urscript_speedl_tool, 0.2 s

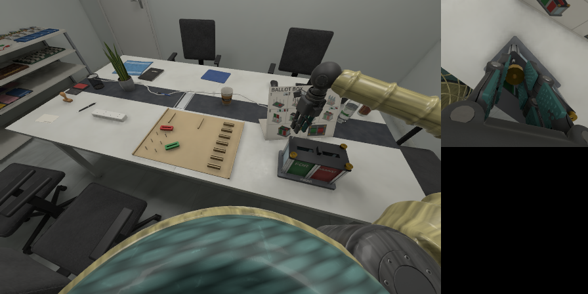R 351 494 517, 0 100 0, 98 0 22, 24. Base. Head -15 51. Camera 724, 0 78 63, 100 0 0

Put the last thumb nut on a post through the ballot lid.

speedl(in_tool([0.001, 0.005, 0.019, 0.00, 0.00, 0.00]), a=5)
rq_move(255)
set_base([0.000, 0.000, 0.00])
set_head([0.00, 0.00])
